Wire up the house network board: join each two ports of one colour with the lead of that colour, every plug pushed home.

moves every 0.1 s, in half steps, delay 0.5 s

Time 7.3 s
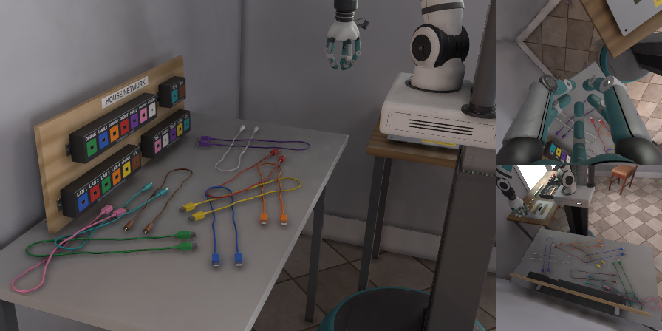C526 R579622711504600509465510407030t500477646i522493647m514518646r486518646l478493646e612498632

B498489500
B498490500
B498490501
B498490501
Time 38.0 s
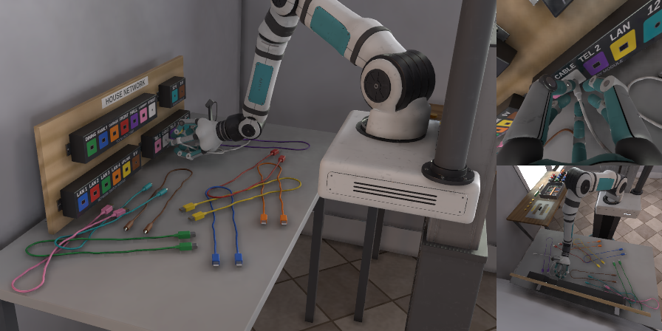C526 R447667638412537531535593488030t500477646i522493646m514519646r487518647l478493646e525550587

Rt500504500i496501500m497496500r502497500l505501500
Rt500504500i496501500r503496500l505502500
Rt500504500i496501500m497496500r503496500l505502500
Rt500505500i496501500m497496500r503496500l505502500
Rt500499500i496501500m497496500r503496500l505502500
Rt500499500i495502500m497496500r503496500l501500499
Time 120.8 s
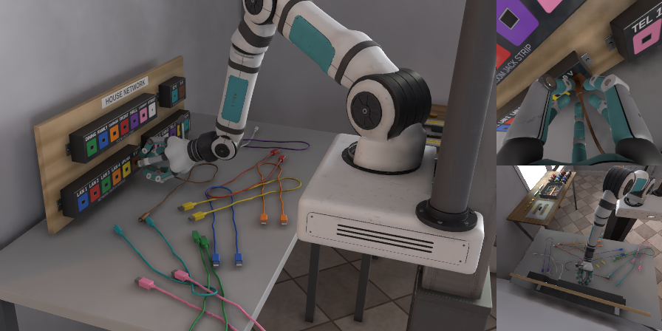C526 R432665595413539531537592487034t500476647i524492647m515520647r485520647l477493647e511546546

R556494464492472470500
R543508462494466476500
R532508464496462477500
R524506466498460476500
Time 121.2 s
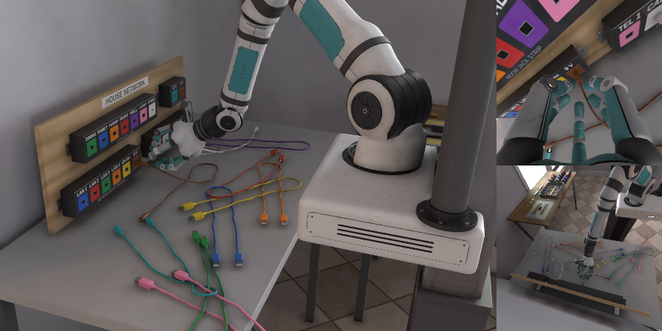C526 R444656591429566524562575478030t500477647i522493647m514519647r486519647l478493647e519526536

R522506465499460473500
R523508462502456471500
R524510457506450469500
R527512453509446467500
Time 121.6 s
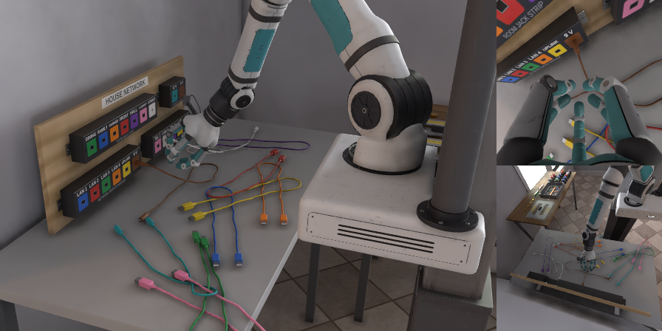C526 R454657583440580506579561493030t500477647i522493647m514519647r486518647l478493647e524521534

R528516452511444466500
R523524460510454474500
R516530471510466481500
R509528483506482490500
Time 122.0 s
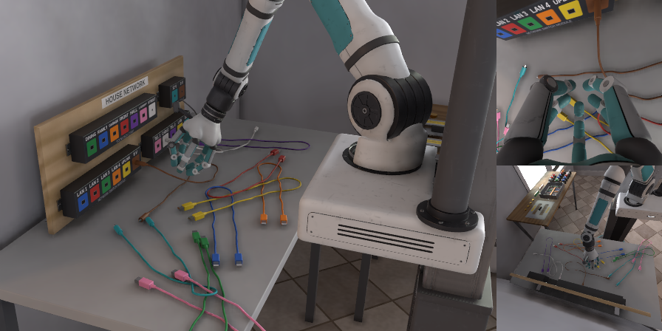C526 R459659574458590491588543522030t500477647i522493647m514519647r486518647l478493647e522520532

R504522495503494496500
R503514498
hold
hold
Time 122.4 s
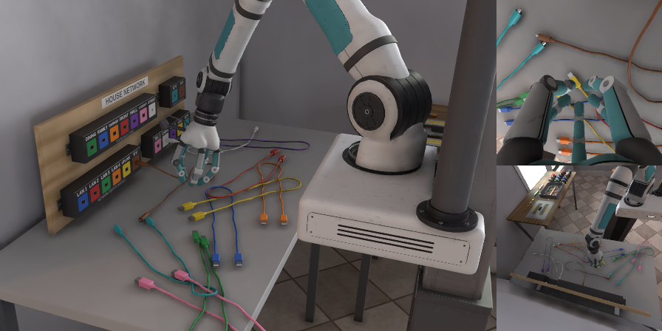C526 R464664566481597488581522554030t500477647i522493647m514519647r486518647l478493647e517521529

hold
hold
R495514496500506500500
R490530490500510500500
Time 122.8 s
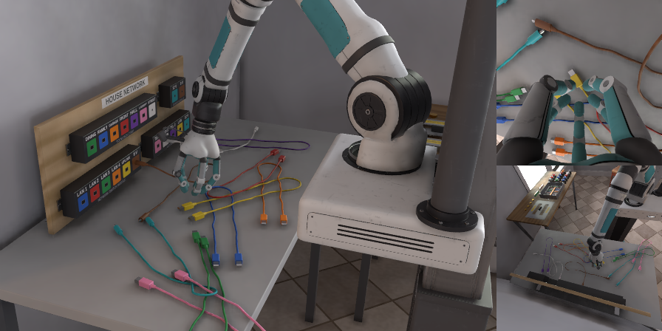C526 R465668565483598488580520556030t500477647i522493647m514519647r486518647l478493647e516523530

R489534488
R490530490501502497500
R494524494503500496500
R497520495503500496500
R499512498
hold
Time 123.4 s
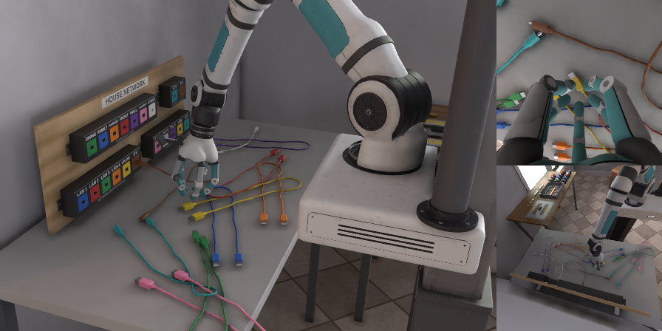C526 R463672564483598489582520553030t500477647i522493647m514519647r486518647l478493647e513526531

R503500501
hold
hold
R505500502t500503500i498500500m499498500r502498500l502501500
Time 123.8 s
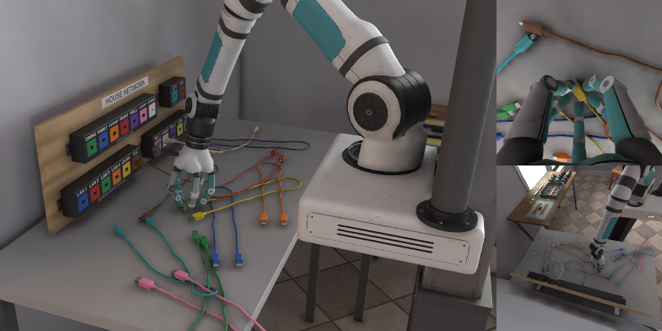C526 R461678562485598490583518553030t500477647i522493647m514519647r486518647l478493647e509529531

R506502503t500506500i495501500m497496500r503496500l505502500
Rt500502499
Ri495502500m497495500r501499500l505502500
Ri495502500m500499499l505502500
Rt500502499i495502500m500500499l505501500
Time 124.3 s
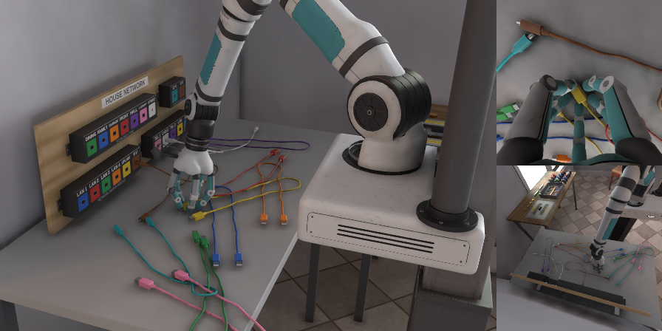C526 R462678563485598490583518553030t500476647i522493647m513519647r486518647l478493647e510529532

Ri495502500l505501500
R504500500t500502499l501500499
R504494500497500504500t500511495i486504492m491488493r510488493l514504492
R505484502494500510500t500521489i474508480m483477483r517477482l526508481
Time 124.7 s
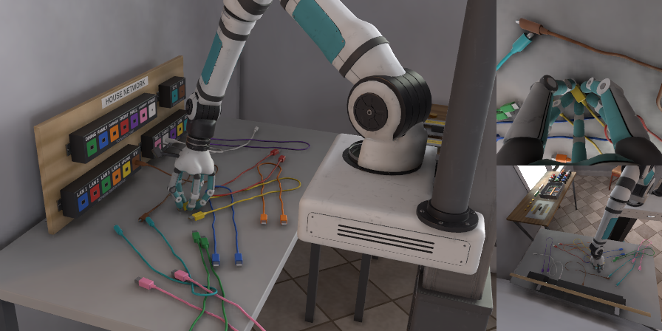C526 R462678563485598490583518553027t500476647i516495647m512516648r487516647l483495647e510529532

R506472503492500514500t500526484i466511469m479471474r522470472l534511471
R511468503489500517500i467511470r521473473
R509470504490500515500i468511472m481475476r521474475l533511472
R506476503494500510500m482476477r520475476
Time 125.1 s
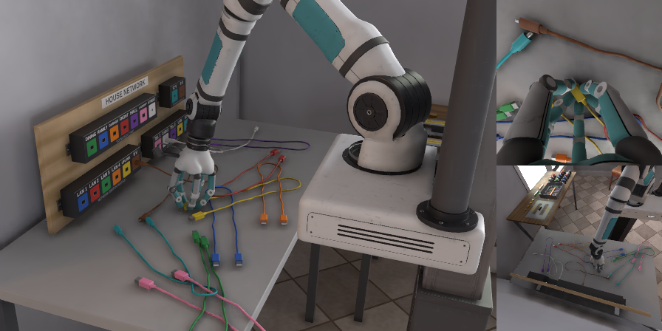C526 R462678563484598489583519553026t500477647i514496648m512516646r488516647l485496647e510529532

R503488501m482476478
hold
hold
hold
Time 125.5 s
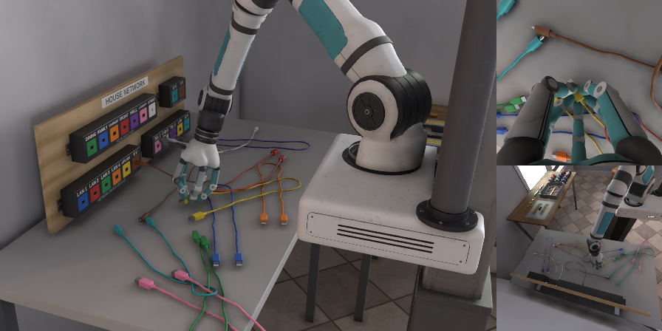C526 R463671564473595483580532551018t500482645i512495646m510512644r489512645l487495646e516526534

hold
R504498500
hold
R502500499
hold
Rt500522485i468510473m483476479r521476477
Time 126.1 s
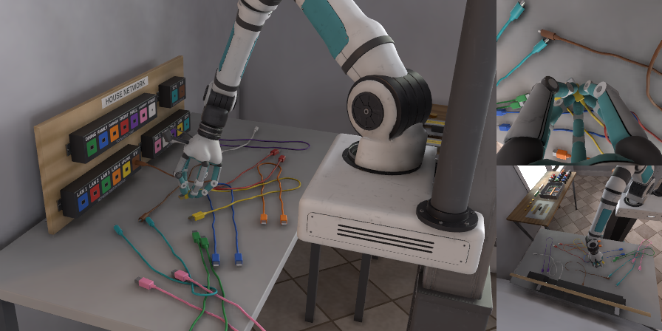C526 R463670564471594482579534551018t500482645i512495646m509512644r489512645l487495646e517525534

hold
R502488499t500526481i464512466m480472473r523472471l537512465
R500458500498502501500t500528479i462512463m479470470r524470468l539513462
R494436506497512504500
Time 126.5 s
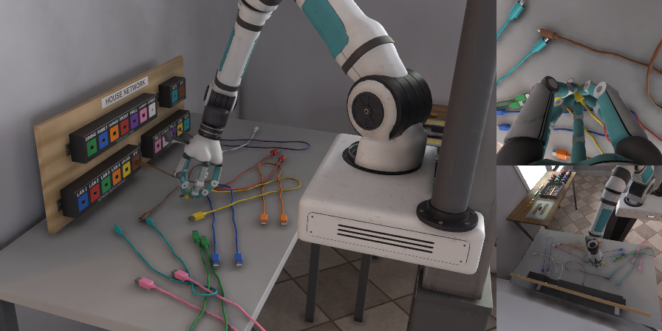C526 R464670564471594482579534551018t500482645i512495646m509512644r489512645l487495646e517525534

R481446515498536508500
R466470526496556514500
R459492530495564516500
R461502529497562515500
R467508523499554514500
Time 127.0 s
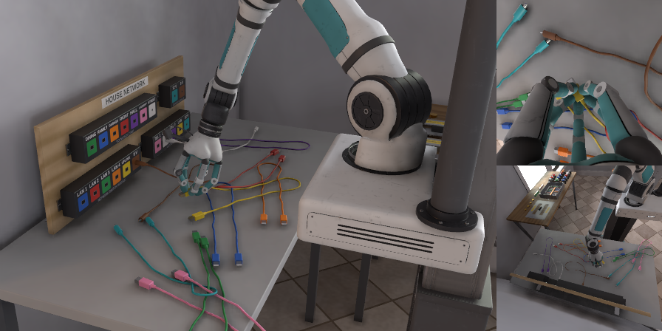C526 R463665564471594482580535549017t500482645i512495646m510512644r489512645l487495646e520521531

R472510520501548513500
R466514521501544511500
R440518529503542510500
R421520535505536509500t500528478r524470469l539512462
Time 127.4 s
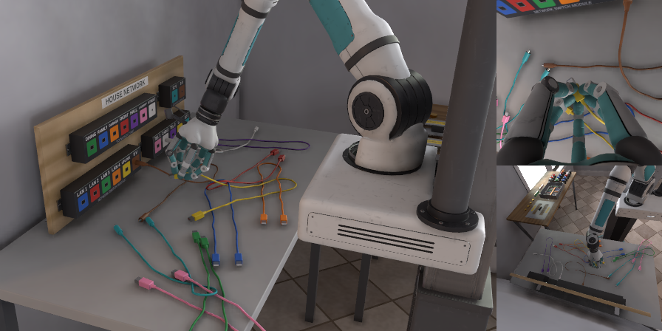C526 R455660570456590494589544512017t500482645i512495646m510512644r490512645l487495646e520520529

R425516530503520505500
R442508523
R460502515501502502500
R477500508
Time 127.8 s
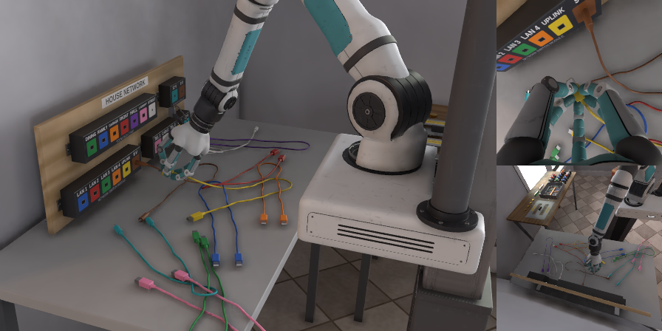C526 R447662576450586511584552481017t500482645i512495646m510512644r490512645l487495646e514523529

R491498505
hold
R500498500
hold
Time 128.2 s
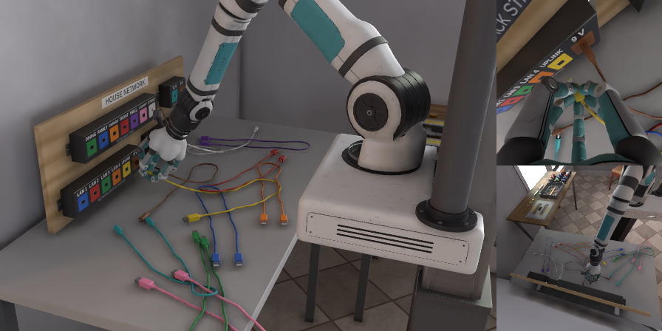C526 R432666582449584519579554471017t500482645i512495646m510512644r490512645l487495646e507530530

R502498499
hold
hold
Rt500529478i462511463m479470471r523471470l540511461
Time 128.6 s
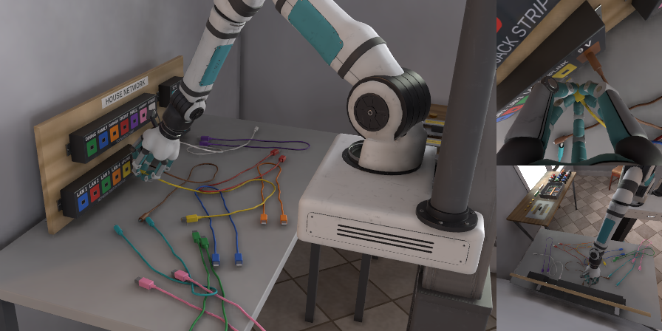C526 R430666583449584519579555471017t500482645i512495646m510512644r490512645l487495646e507531530

R500498500
R494498501
R489498504
R489498504
R490498503
R494498501
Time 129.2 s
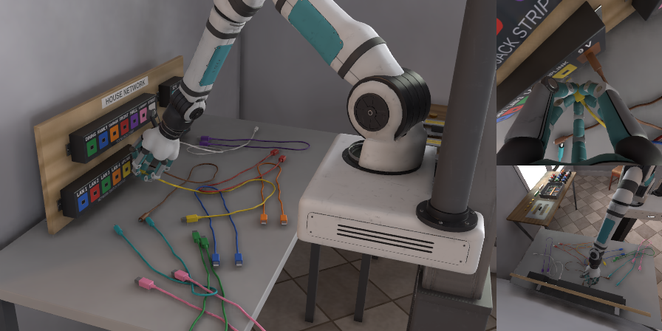C526 R430666583449584519579555471017t500482645i512495646m510512644r490512645l487495646e507531531

R494498501499500498500
R492498502
R492496502498500497500t500529477m480471472
R490496503497500495500
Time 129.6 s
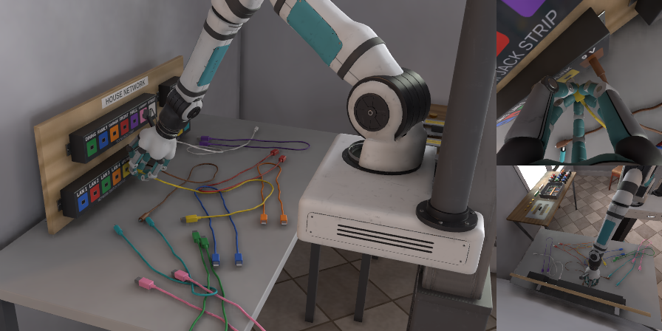C526 R427666584449584519579555471017t500482645i512495646m510512644r490512645l487495646e506533531

R489496504497500495500
R489496504500500496500
R489498504
Rt500526481i462513462m477469467r524468466l539513463
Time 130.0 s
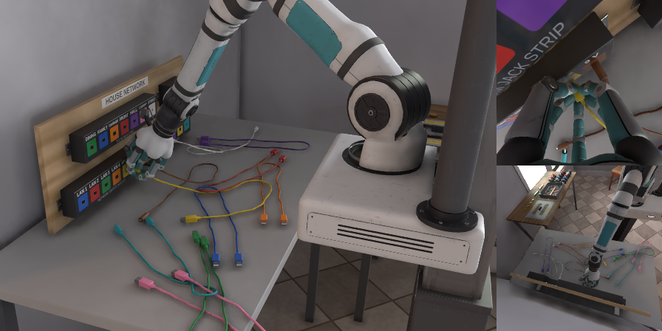C526 R426666584451585519580553471017t500482645i512495646m510512644r490513645l487495646e505533531

hold
hold
R497498502t500514492i477507484m487482486r514482486l523507484
R502500499t500499500i499500500m500499500r500499500l501500500
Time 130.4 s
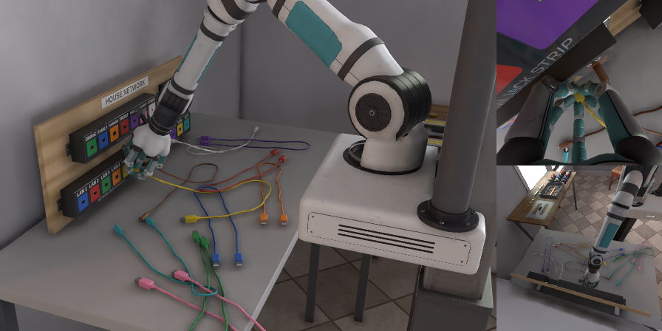C526 R425666585454587518581550470018t500482644i512496646m510512644r490513645l487496646e504534531

R501500497500500504500i501500500m501500500r500501500l499500500
R503500498502500508500t500499500
R503502498503500510500t500498500i500500499m500500499r500500499l500500499
R505502497504498511500l500500499
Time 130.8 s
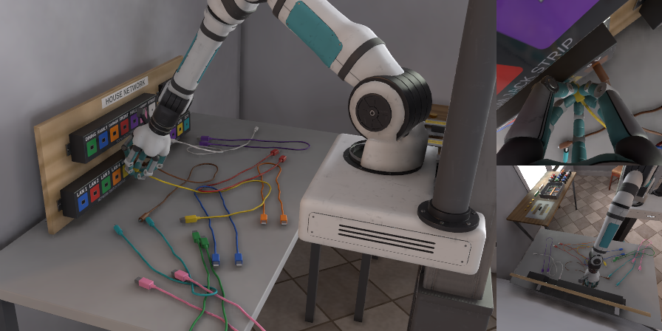C526 R425666585453587518581550470018t500482644i512496646m509513644r490513645l487496646e504534531

R505502497504498511500t500498500i500500499
R505502497504500511500r500501500
R505500497504500511500t500499500i499500499
R505500497506500515500m500501500
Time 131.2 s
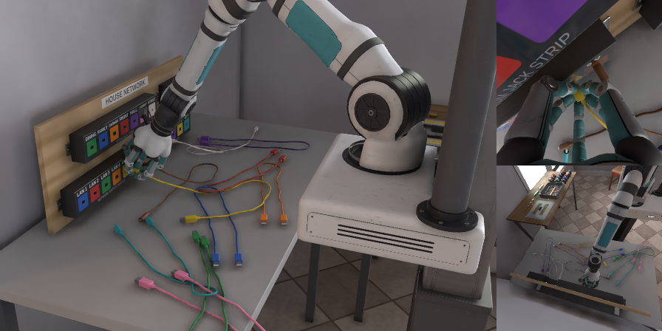C526 R425666585449584519579554470022t500481644i515495647m511514645r488515646l485496647e505533531

R506500499509500520500i498500499
R508502498509500525500t500501500
R508502498511498528500t500502500
R510502497512498534500t500503500
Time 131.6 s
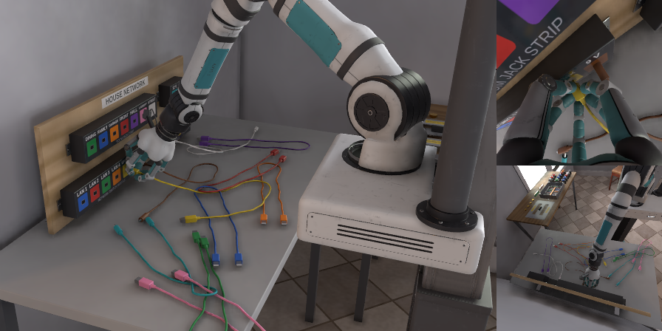C526 R425666584442579521574561473023t500479644i516495647m511514644r488515645l485496646e506533532

R512504498514500538500t500503500
R512504498513500536500i498501498
R508502498509498525500m500499500
R503500498i498501499
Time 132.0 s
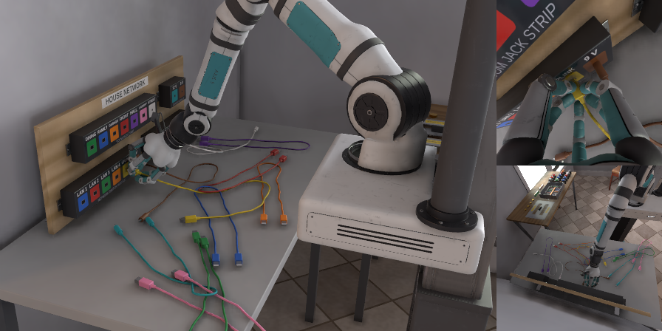C526 R426667584429566525562575478023t500479644i516495647m511515644r488515645l485495646e506536534

hold
hold
Rt500496502i501500500m501503502r499502501l499499500
Rt500500502i502499501m499500502r501499501
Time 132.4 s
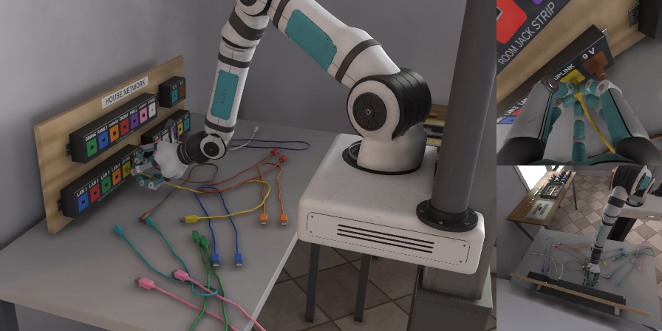C526 R428667584416545530543589485021t500482644i515495645m511515645r488516645l484495646e505543539

Rt500501502r502498501
Rt500503501m498497501
Rt500504500m497496500r503497500
Rt500505500m497496500r503496500
Rt500505500m497495499r503496500
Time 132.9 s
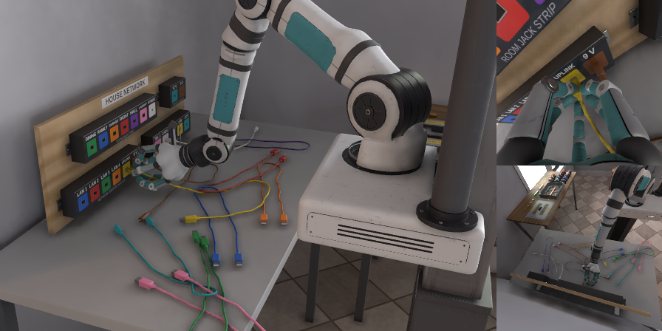C526 R428667584415544530542590485024t500480646i515495646m512516646r488516646l483495646e505544540

Rt500499500m497496500r503496500
Rt500499500m497496500r503496500
Rt500501499m499499499r501499499
Rt500508497i492503496m495493495r505493495l507502497
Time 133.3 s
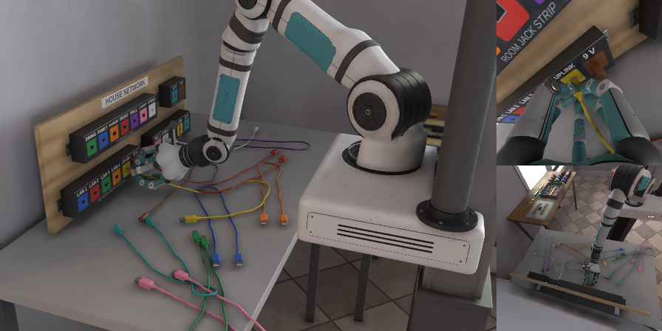C526 R428667584415544530542590485015t500484647i516495646m509512647r491513647l483495646e505544540

hold
hold
R500496500t500507496i493502496m495493495r505493495l506502496
R497496502t500508496i491503495m494492494r506492494l508502496
R492496502t500509495m493491493r506491493l509503495
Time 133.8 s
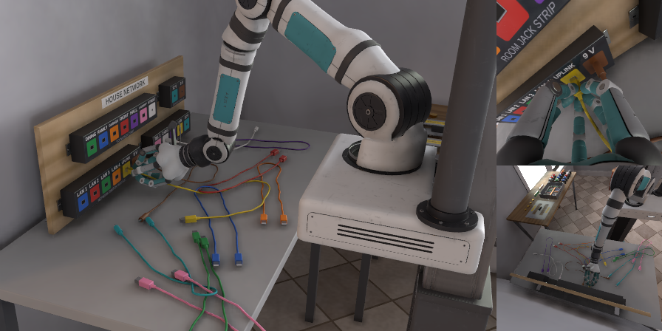C526 R428667584415544530542590485011t500485647i516495646m507510647r493510647l483495646e505544540

R488494502501500502500t500510495i489503494m493490493r507490493l510503495
R482494505i488503493m492489492r508489492l511503494
R475492509t500511494i487503492m492487491r508487491l512503493
R466488512i486503492m491486490r509486491l513503493
R459486516t500511493i485503491m490485489r510485489l514502492
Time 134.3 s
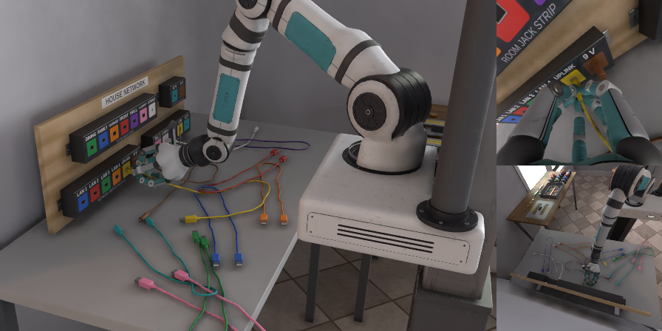C526 R428667584416545530542590485008t500487646i514496645m506509646r493510646l486496645e505543540

R457486517t500511494i484503491m490483489r510483489l515502492
hold
Rt500509495i486501492m490483490r509483490l513501493
Rt500510494i485502491m490482488r510482488l514501491
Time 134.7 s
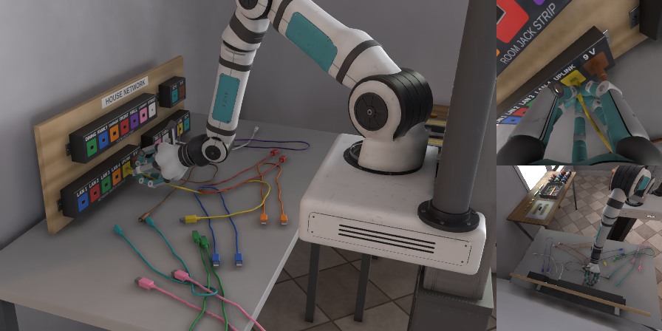C526 R427667584416545530542589485008t500489646i513498645m506511646r494511646l486498644e505544539

Ri483502490m489481487l515501490
Rt500506496i489500494m492486492r507486492l510499495
Rt500502499i495498498m496491496r503491496l504497499
hold
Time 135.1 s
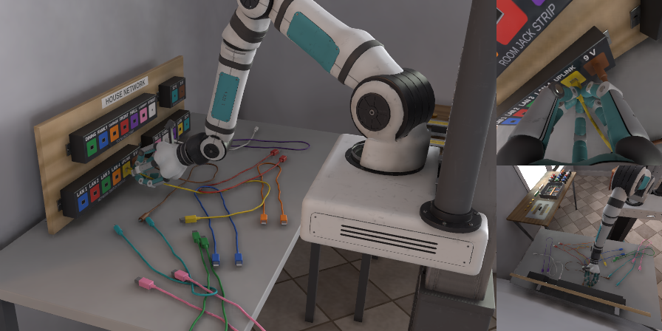C526 R427667584417547529544588484009t500491645i513499645m506512646r494512646l487499644e505543539

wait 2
R460482515
R460476515
R462480521504500507500
R472492520
R466492510
R463494500
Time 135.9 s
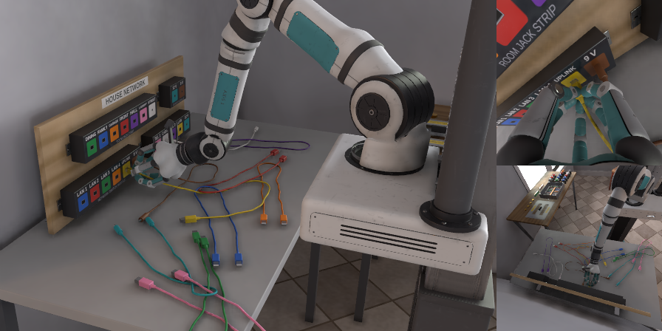C526 R426667584417547529544588484010t500491644i514499645m506513646r494514646l486499644e505543539

R465500503
R467504511r503491497
R469498515
R468492513
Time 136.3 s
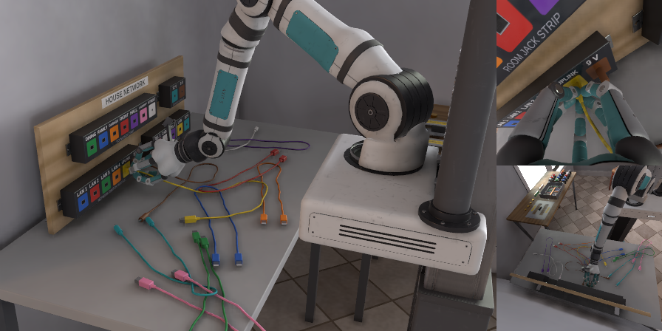C526 R425665585416546529544589484009t500490645i513498645m505513646r493513646l485498645e505543538

hold
hold
hold
hold
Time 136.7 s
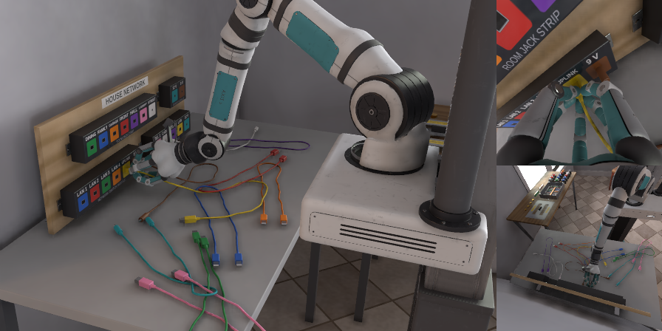C526 R425666584416546530543589484008t500489645i514497645m506511645r494511645l486497645e504543539

hold
R477494508t500502499i496499498m498493497r502493497l503500498
R487496505t500496500i501498500m502499499r498499499l499498500
R494498501t500490501i506496501m506505500r494505500l494497501
R502498499t500488501i508496501m507507501r493507501l493496501
R505498497i508496502m508507502r492507502l493497502
R510498497i504498501m507506502r494505502l496498501
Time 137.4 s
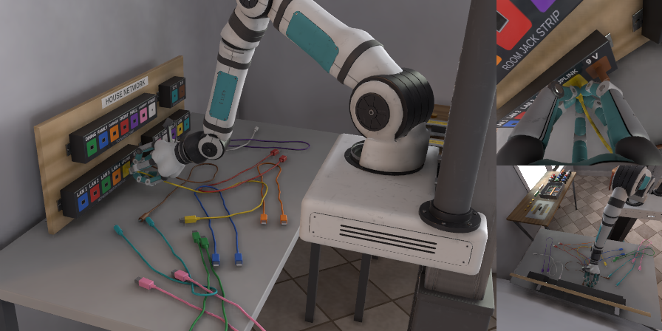C526 R425666584416546530543589484009t500490645i514498645m506512646r494512646l486497645e505543539

R516494496m502502501r498502501
R521486493499500498500
R532470487492500482500m499499500
R543452483488500466500r501499500
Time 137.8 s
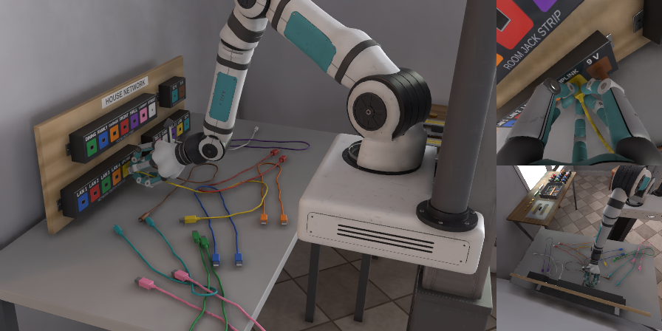C526 R425666584416544530542590485023t500480646i519494646m511516646r489516645l481494646e505543539

R564446476488500461500
R580456467488496461500
R579478454490486465500
R569500443490476466500
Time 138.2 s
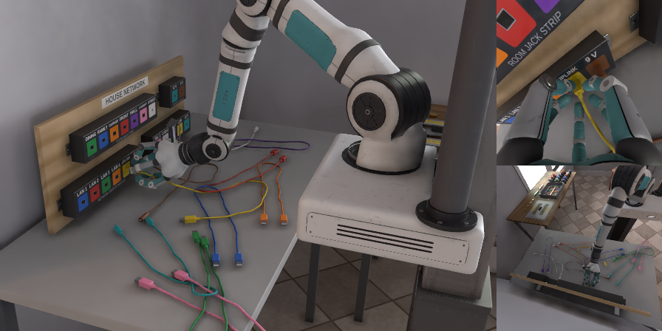C526 R429665583417546530544589484031t500477646i522493647m514519647r486519647l478493647e508537537

R556510444491474468500
R544510451493476472500
R537508455495476475500
R533508456495476475500
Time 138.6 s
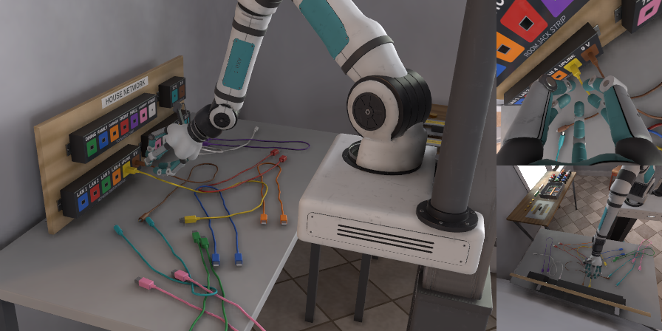C526 R444655577432570523566572479030t500477646i522493647m514519647r487518647l478493647e519519528

R532508455497476474500
R534510454501476472500
R536512453501476472500
R536514453501476472500
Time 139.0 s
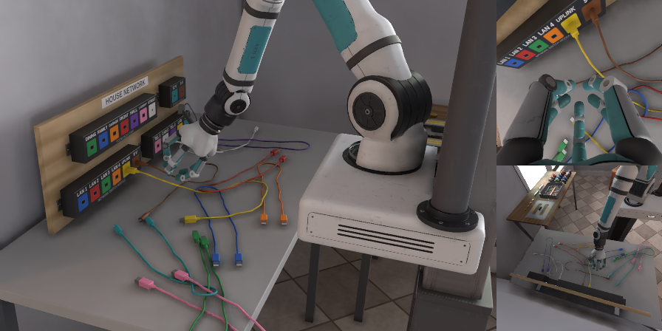C526 R455658565446584508583554489030t500477646i522493647m514519647r487518647l478493647e522515524

R532524459503480476500
R524530469503484480500
R515530482
R506522494501496497500
